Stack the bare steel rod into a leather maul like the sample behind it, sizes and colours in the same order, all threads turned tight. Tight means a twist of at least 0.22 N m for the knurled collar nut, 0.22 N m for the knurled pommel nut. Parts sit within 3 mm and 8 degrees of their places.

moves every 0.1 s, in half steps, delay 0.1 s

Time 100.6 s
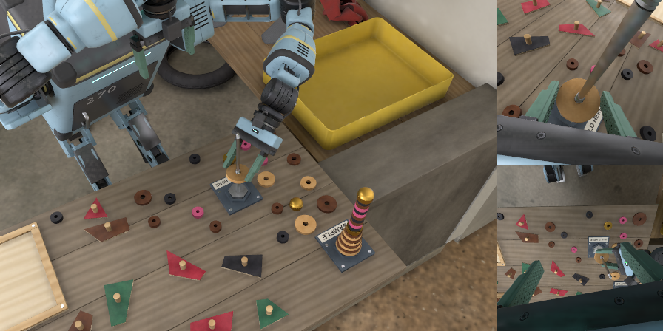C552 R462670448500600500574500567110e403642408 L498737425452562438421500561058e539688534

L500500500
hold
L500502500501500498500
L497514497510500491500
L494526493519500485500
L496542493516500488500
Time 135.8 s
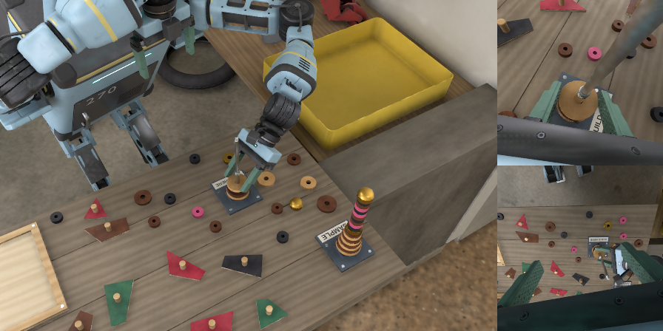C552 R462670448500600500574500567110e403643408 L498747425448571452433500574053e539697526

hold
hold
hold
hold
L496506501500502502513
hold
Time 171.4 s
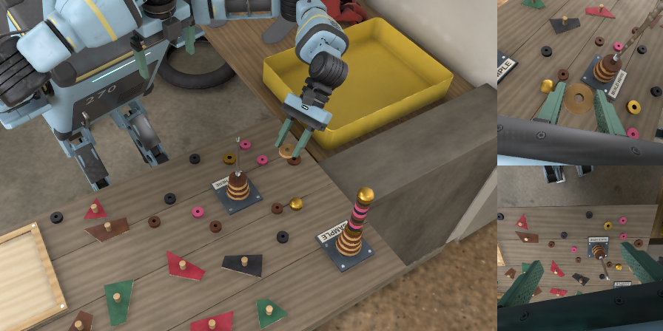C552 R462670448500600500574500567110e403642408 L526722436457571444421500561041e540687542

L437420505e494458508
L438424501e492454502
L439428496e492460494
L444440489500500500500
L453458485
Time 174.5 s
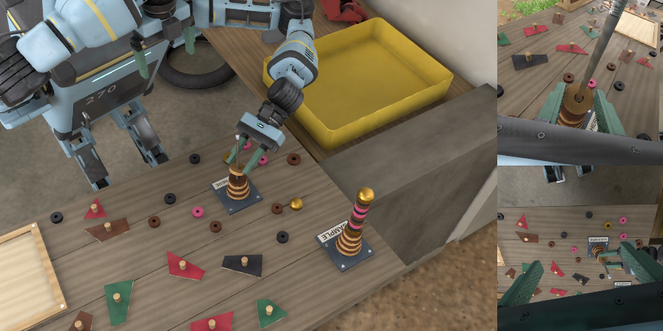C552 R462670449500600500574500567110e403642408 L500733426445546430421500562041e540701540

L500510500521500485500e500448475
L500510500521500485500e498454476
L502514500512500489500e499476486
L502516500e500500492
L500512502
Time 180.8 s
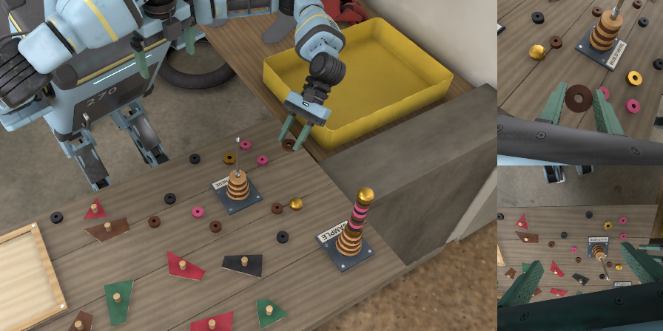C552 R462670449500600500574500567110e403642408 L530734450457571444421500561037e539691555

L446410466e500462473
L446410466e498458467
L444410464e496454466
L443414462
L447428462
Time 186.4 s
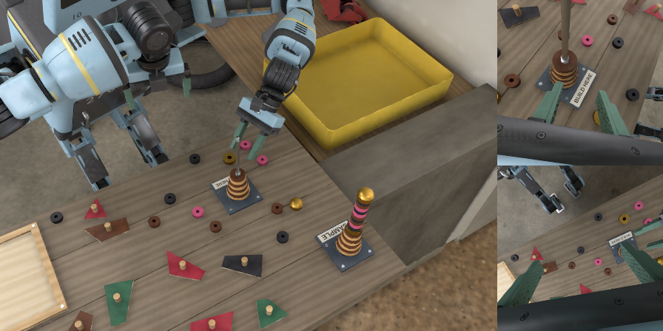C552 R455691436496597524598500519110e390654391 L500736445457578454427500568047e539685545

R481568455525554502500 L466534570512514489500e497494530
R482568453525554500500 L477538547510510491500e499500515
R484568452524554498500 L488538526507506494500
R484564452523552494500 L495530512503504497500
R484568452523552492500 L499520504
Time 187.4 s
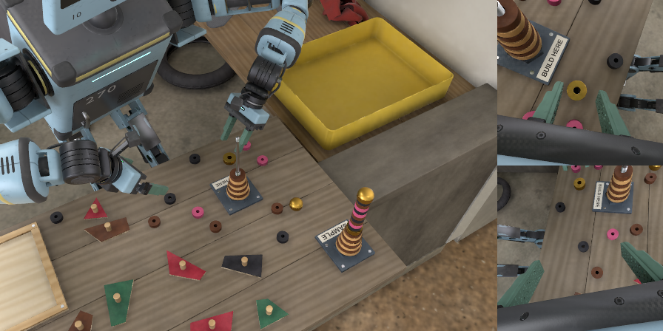C552 R447727410546577544569500428110e345683377 L494746457460584463433500574047e539686549

R491542463511536487500 L500500500
R494530475506524490500
R499516486503512495500
hold
hold
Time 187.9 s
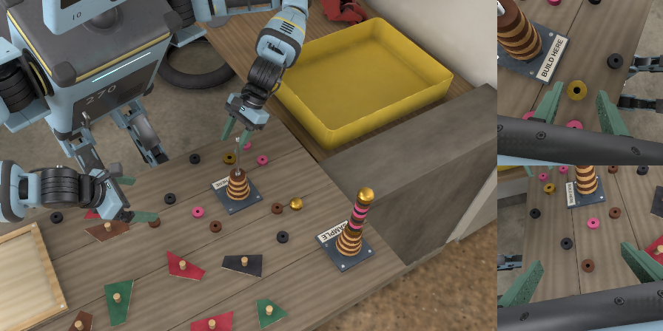C552 R445734404560570538553500415110e336689379 L494746457460584463433500574047e539686549

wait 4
R502500501
hold
R500500500
hold
L498504499
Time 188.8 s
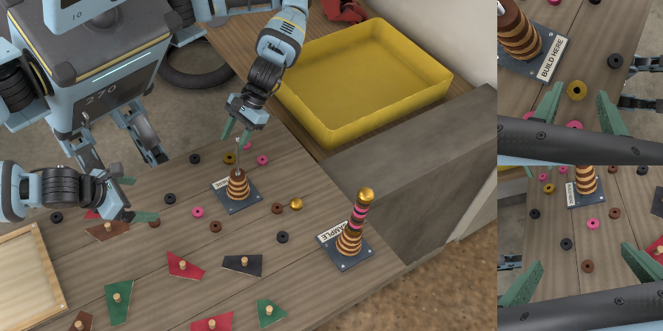C552 R446734404560571538554500416110e336689379 L494746457460584463433500574047e539686549

L494518491
L488534486
L488542486
L491538490
L495530497
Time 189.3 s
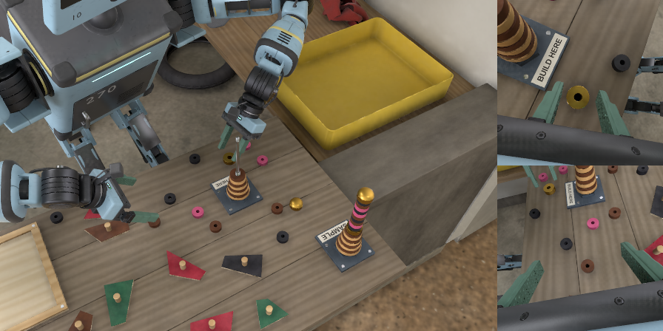C552 R446734404560571538554500416110e336689379 L492754454460584463433500574047e540689544

L498520500
L500512500
L500506500
hold
hold
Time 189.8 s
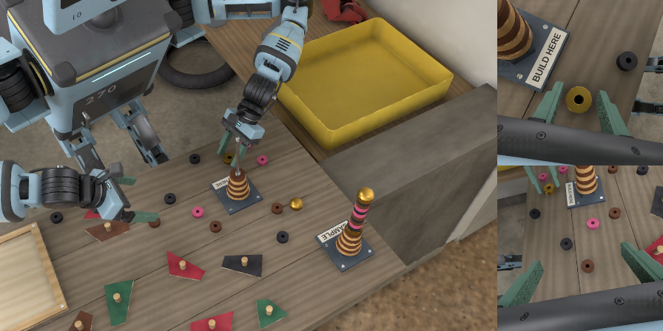C552 R446734404560571538554500416110e336689379 L492757454460584463433500574047e540691543

L500500500500500500478
hold
hold
hold
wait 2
L500480500
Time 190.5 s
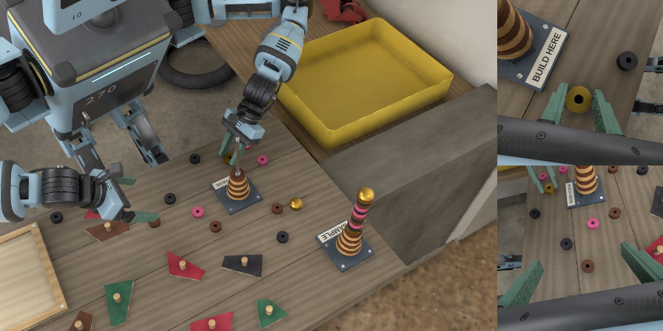C552 R446734404560571538554500416110e336689379 L492757454460584463433500574035e540691543

L502458500
Re500500502 L505438495500498500500e498468507
L509426487500496500500e497464505
L519414477500494500500e493462498
Re502502501 L528408470500492500500e494464493
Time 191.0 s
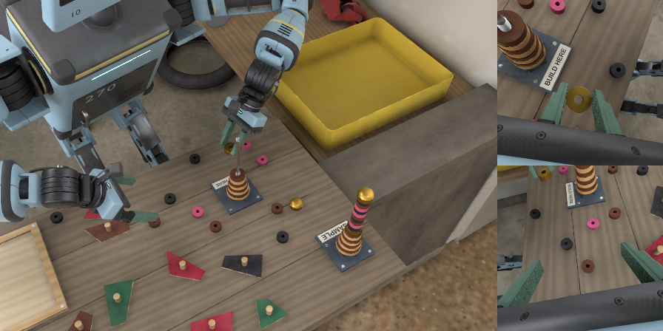C552 R446734404560571538554500416110e336689379 L494740451461584462431500572035e539683544

L529406468500490500500e493466489
L532400463500490500500e492458483
L532406463500492500500e490460478
L530404464500492500500
L528408462500490500500
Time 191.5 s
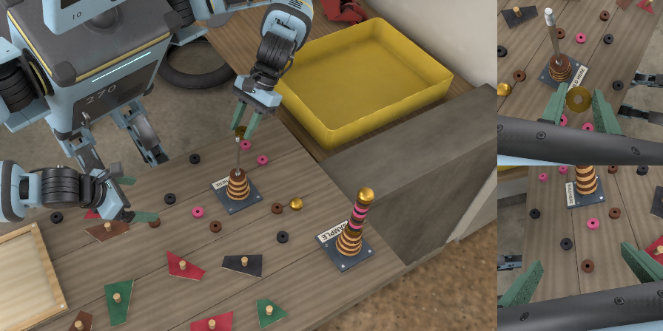C552 R446734404560571538554500416110e336689379 L502714442464584459425500566035e537673540

L523414461500490500500
L511432462500492498500
L500454465
L493476471500496500500
L490488476
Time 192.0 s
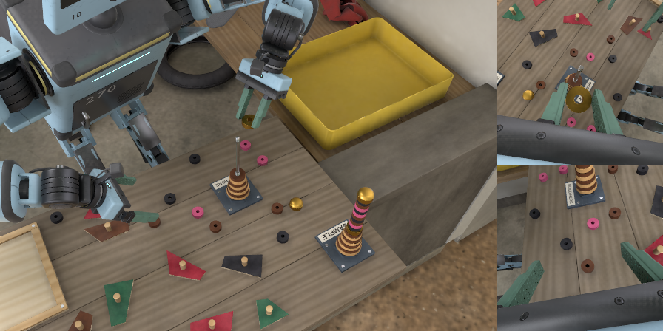C552 R446734404560571538554500416110e336689379 L505699433466584458421500562035e534666531

hold
L499500496
hold
hold
L485502481e492488485
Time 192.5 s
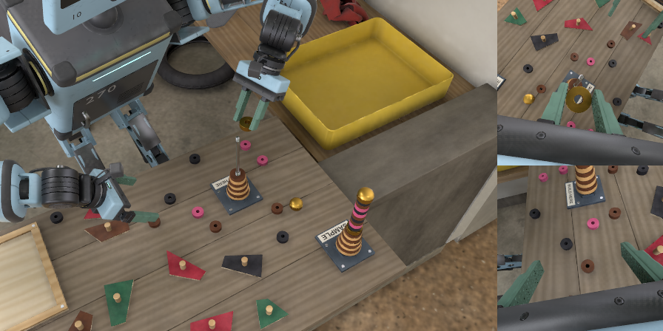C552 R446734404560571538554500416110e336689379 L504698431467584457421500561035e533666529

L471502464
L469502464500500498500
L480502476
L491502490
L499504496
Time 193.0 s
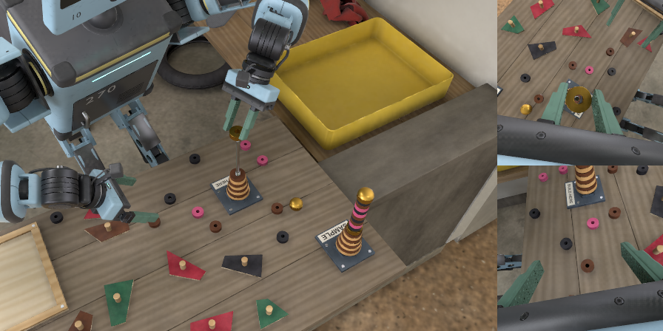C552 R446734404560571538554500416110e336689379 L498699424467584457421500561035e531663523

L500510500
L500516500
L500526502
L500538502
L500558502
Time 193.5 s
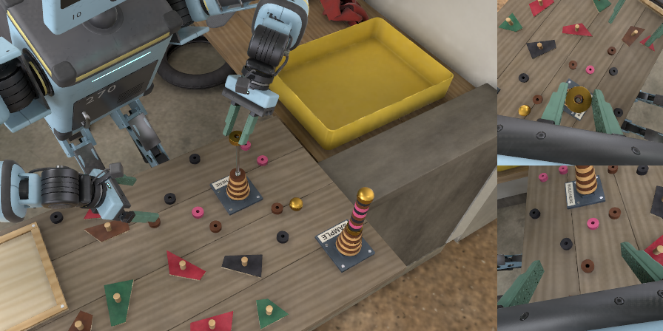C552 R446734404560571538554500416110e336689379 L498705425467584457421500561035e532666523

L500574500
L500584500e510530500
L500584500e510532498
L500570500e508526498
L500556502e506522499
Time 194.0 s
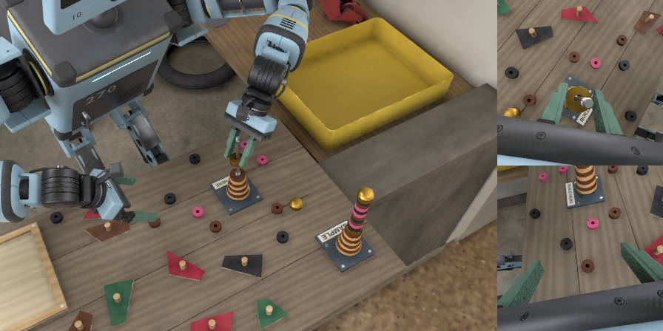C552 R446734404560571538554500416110e336689379 L498726424467584457421500561035e535674522

L500538502e504516499
L500522500e502508500
L500514500
L500514500
L500510500
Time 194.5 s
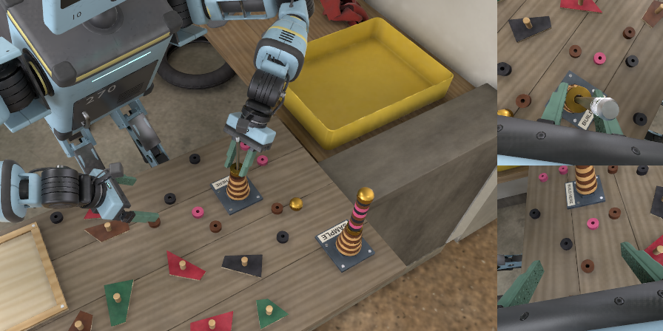C552 R446734404560571538554500416110e336689379 L498732424467584457421501561035e535677522

L498506500500502502500
hold
hold
L497504503500522500500
L495502503502548500500
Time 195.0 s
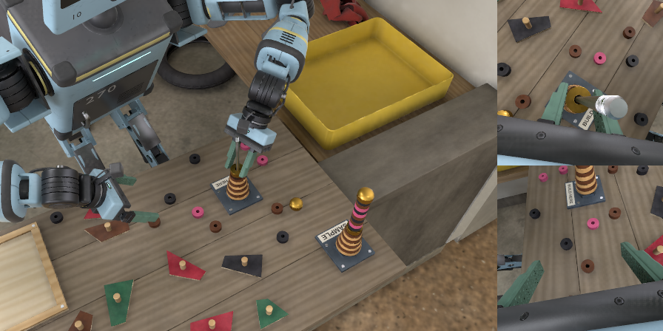C552 R445734404560571538554500416110e336689379 L498732424464584458425501566035e535678521

L495502503502572501500e498552459
L495504505502588501500
L496502507500596502500
L498502507502598500500
L500502508502600501500e452510405
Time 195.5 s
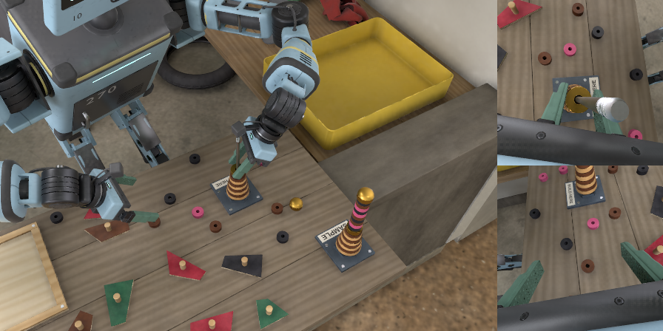C552 R446734404560571538554500416110e336689379 L498733426446584496493500600035e531689505

L502502508502600501500e442496405
L502500508502600500500e435490411
L504500507502598500500e432496416
L505500505502598500500e428482427
L507500504502598500500e427458438
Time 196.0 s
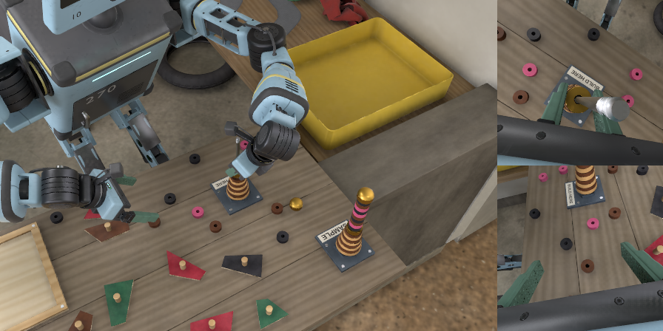C552 R446734404560571538554500416110e336689379 L498733428463584541575500567035e514687482

L509498502502598500500
Re500502500 L509498502502598500500e442456467
L510498500500598500500e459452483
L510498500500596500500e476458496
L510498498502596500500e489464505
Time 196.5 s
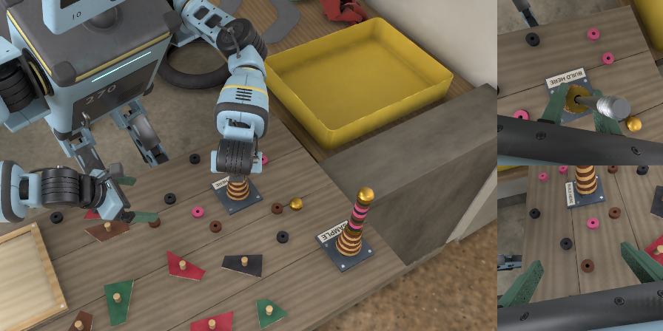C552 R445734404560571538554500416110e336689379 L500733428509584553598501483035e501676475

L509498494501598498500
L508498492500596500500
L506498492500596500500e517462527
L506498492500598500500e523460534
L504498491500596500500e531464544
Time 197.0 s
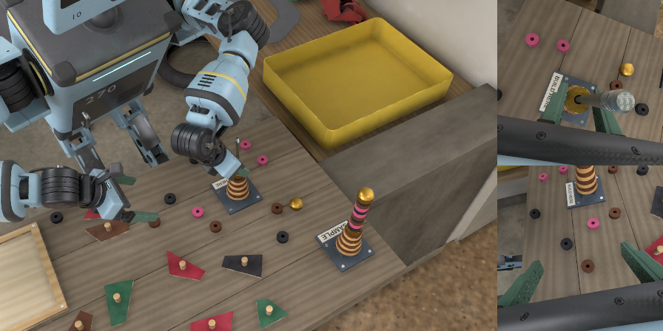C552 R446734404560571538554500416110e336689379 L502733427548584526547500412035e504666481

L501498489500596502500e543480549
L500498490500596502500
L498500490500596502500
L496500493500598502500
L494500493502596501500e553498573
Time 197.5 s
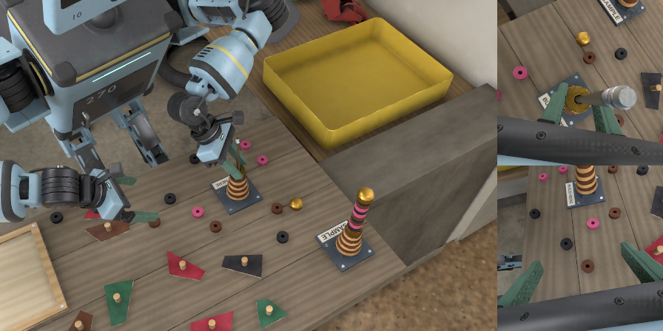C552 R446734404560571538554500416110e336689379 L502733425550584477459500409035e518663496

L495502495502596500500e550502576
L493502496502596500500
L493502498502594501500
L494502499502580500500
L496502499502560500513
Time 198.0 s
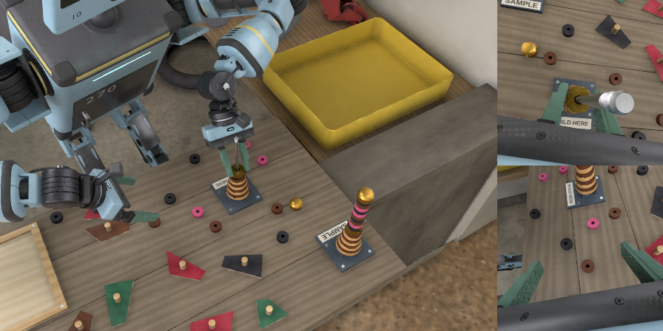C552 R446734404560571538554500416110e336689379 L500733424516584447405499470035e530667516

L496502499501534498500
hold
hold
hold
hold
L506496501500474500500e491484488
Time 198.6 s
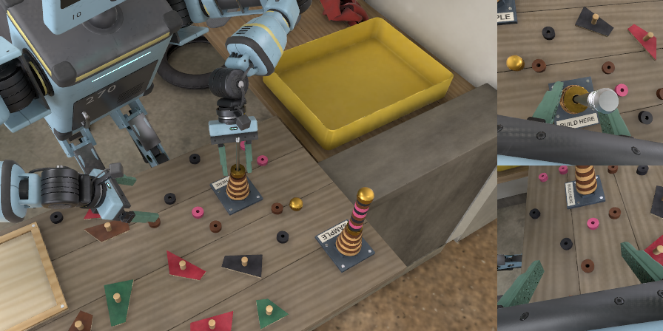C552 R446734404560571538554500416110e336689379 L500733424509584446401500485048e532669518

L510492500500448500500
L510492500500422500500e475496442
L509496502498402500500
L507500504498394499500
L503498505498392499500
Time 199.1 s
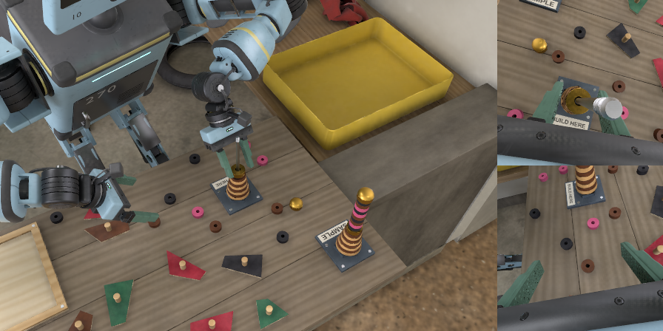C552 R446734404560571538554500416110e336689379 L502732424538584462430500429048e523666502

L502498508498390499500e438496414
L502498510500390498500e434492424
L502498508500392498500e438502431
L498500509498394499500e450520440
L496500509498394499500e465540449
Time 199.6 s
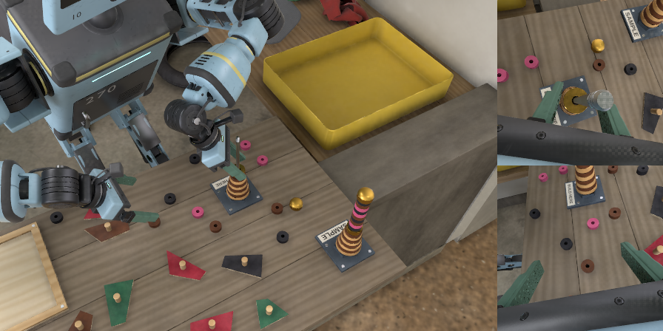C552 R445734404560571538554500416110e336689379 L502732426553584513523500403048e508667483

L496500507498392499500
L495500505498392500500
L493500506498394499500
L493502506498394499500e492528485
L492502502498394499500e499518496
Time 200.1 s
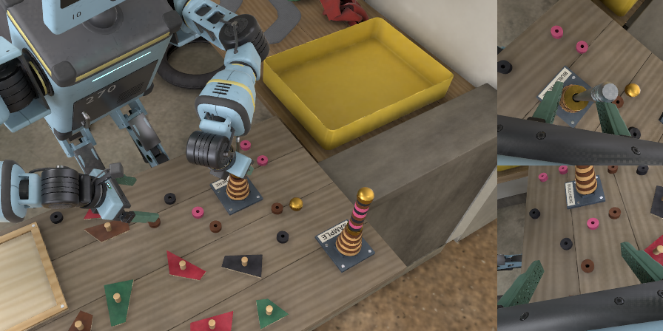C552 R446734404560571538554500416110e336689379 L501732428518584551594500467048e503678475

L492500500498392499500e514514505
L492502500498392499500e536514522
Re500500498 L494502499498392499500e553506540
L493502498498394500500
L493502496500392500500e569490570
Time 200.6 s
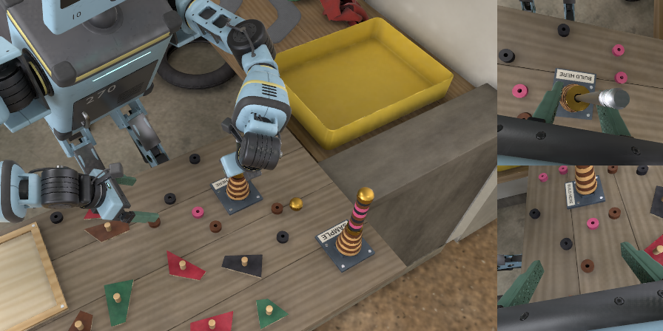C552 R446734404560571538554500416110e336689379 L499732428467584542579500562048e513681483

L494500493500392498500
L496500493498392499500
L496502493498392499500e559474605
L498500492498392499500e543460599
L501502494498394499500e528454588
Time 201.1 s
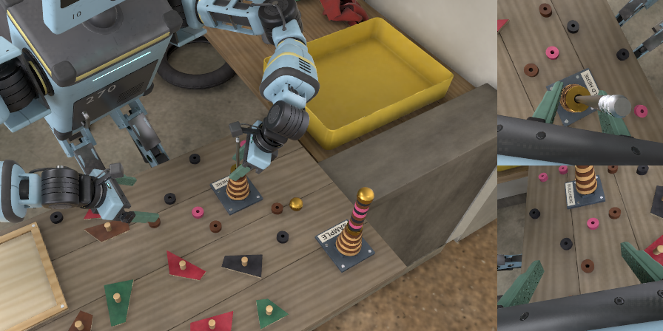C552 R446734404560571538554500416110e336688379 L497732426446584495490500600048e529674507

L502500493498410500500e520470571
L501500496498434500500
L501498498498464500500
hold
L502502500500498500500
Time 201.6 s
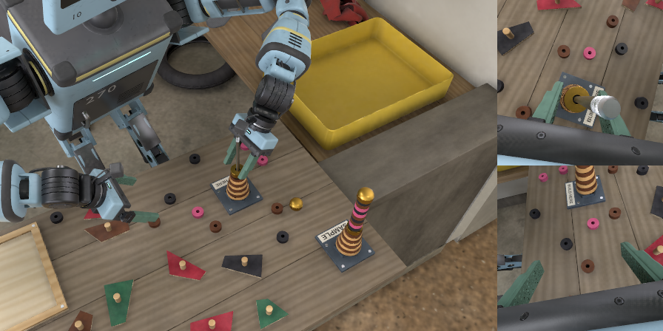C552 R446734404560571538554500416110e336688379 L498732425458584464435500576048e531668518

hold
L500502500500500500477
hold
hold
hold
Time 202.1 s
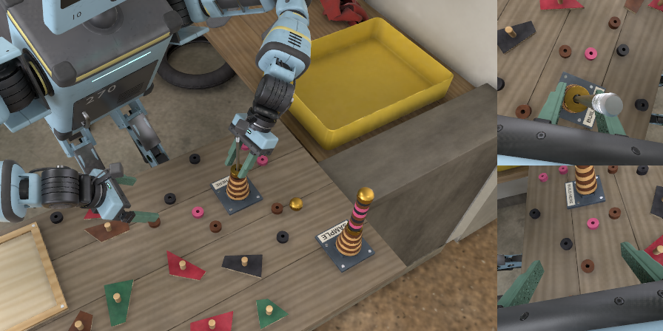C552 R446734404560571538554500416110e336688379 L498732425459584464435500576035e531668518

L500500500502504500490
L499502502502522500490
L499504502502544500500
L499506504502568500500
L499506506500586502500
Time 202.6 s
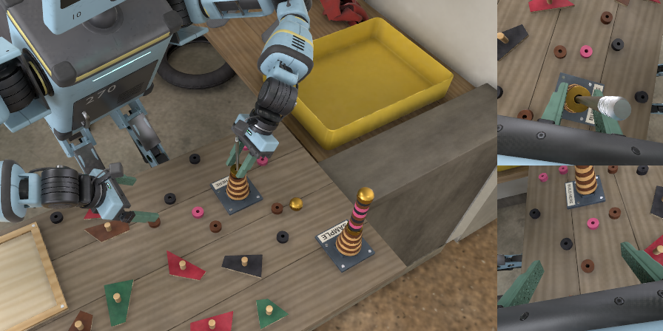C552 R446734404560571538554500416110e336688379 L498732425452584475453500588035e531674512

L500506508500592502500e474538420
L502506508500594500500e460524415
L502506508502594500500e449520412
L504504507502594500500e443520411
L506504507502594500500e437512421
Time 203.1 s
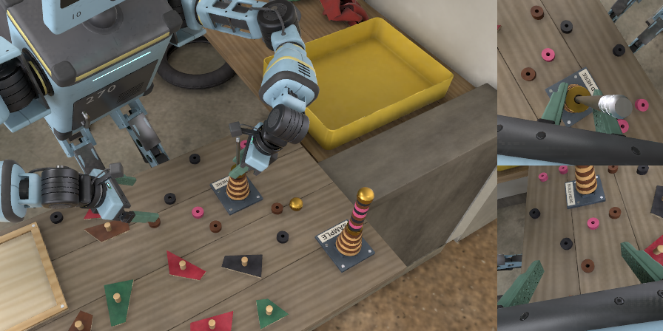C552 R445734404560571538554500416110e336688379 L498733427449584520536500593035e520681490

L507504504502594500500
L509502504502596500500
L509502502502596500500e439494451
L511502501502594500500e446476464
L510502500500594500500e457464478
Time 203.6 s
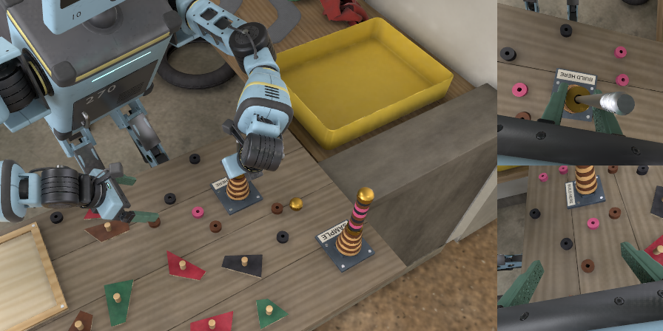C552 R446734404560571538554500416110e336688379 L499733428482584552595500533035e504681476

L512502499500594500500e471460491
L512500497500594500500
L511500495502594500500
L511500493502594500500e504464517
L509502494500594500500e512460524
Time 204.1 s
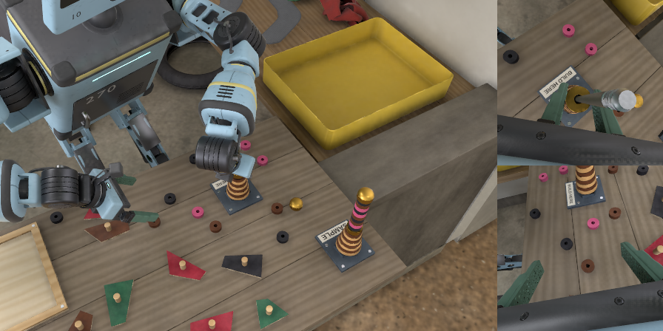C552 R445734404560571538554500416110e336688379 L501733428528584547586501448035e501671476

L508502492500594500500e520462530
L506502492500594500500e528466536
L504502491500592502500
L504502491502594501500
L502502491502594501500
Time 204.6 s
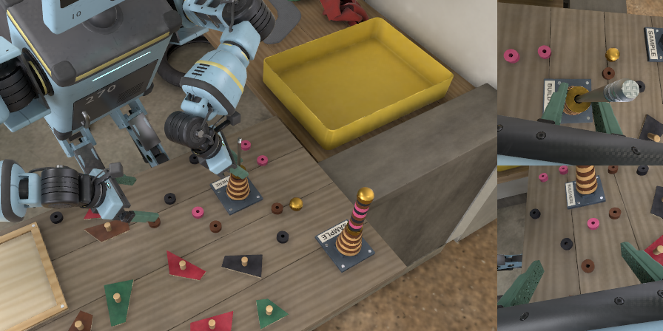C552 R445734404560571538554500416110e336688379 L502733426554584508515500401035e509663487

L500504492502592501500
L499504494502592501500
L497504495504592501500
L497506497504592501500e551510574
L497506497504592501500
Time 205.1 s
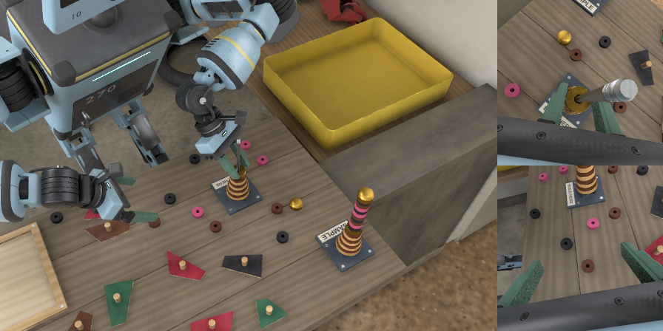C552 R445734404560571538554500416110e336688379 L501733424541584463434499425035e523663505

L498506499504590499500
L498506500504576499500
L500506500502556500500e521514542
L501504498502530500500
hold
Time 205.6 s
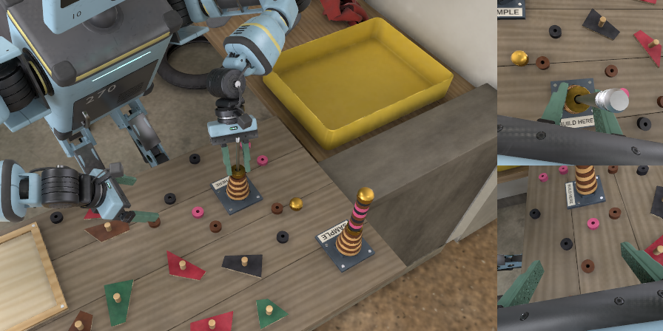C552 R446734404560571538554500416110e336688379 L500733424509583445401499483035e531668519

hold
hold
L504504499502498500513
hold
hold
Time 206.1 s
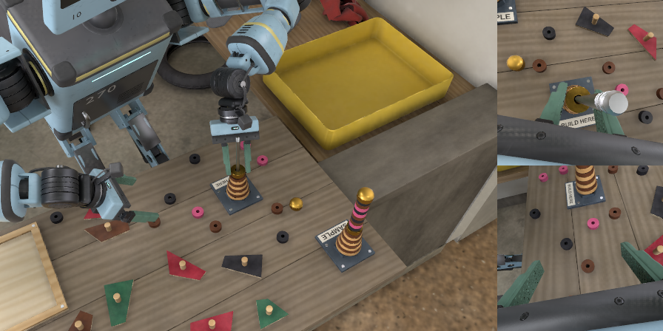C552 R446734404560571538554500416110e336688379 L500733424508584446401500485048e531668518

hold
L502498500500486500500
L504494501500464498500
L504494501500436498500e480494453
L506496501498410499500
